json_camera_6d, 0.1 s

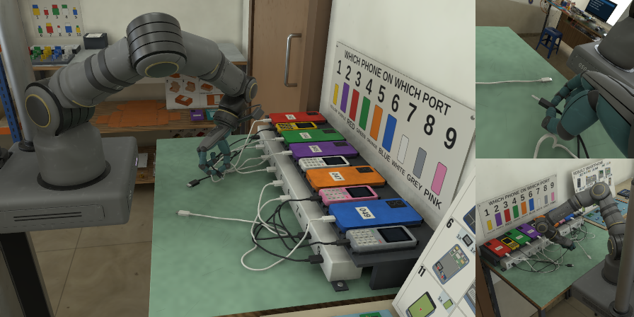R -48 38 892, 16 98 15, -87 21 -44, 0, tips 15 29 91, 15 47 92, 5 38 53. Base. Camera 502, 1 -89 -46
{"arm": {"position": [-0.048, 0.038, 0.892], "rotation": [0.457, 0.056, -0.888, -0.874, 0.211, -0.437], "gripper": 0.000, "thumb": [0.015, 0.029, 0.091], "index": [0.015, 0.047, 0.092], "middle": [0.005, 0.038, 0.053]}, "base": [0.000, 0.000, 0.000]}

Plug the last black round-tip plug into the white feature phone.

{"arm": {"position": [-0.031, 0.036, 0.885], "rotation": [0.622, 0.003, -0.783, -0.749, 0.295, -0.593], "gripper": 0.000, "thumb": [0.017, 0.042, 0.084], "index": [0.019, 0.035, 0.085], "middle": [0.005, 0.038, 0.053]}, "base": [0.000, 0.000, 0.000]}
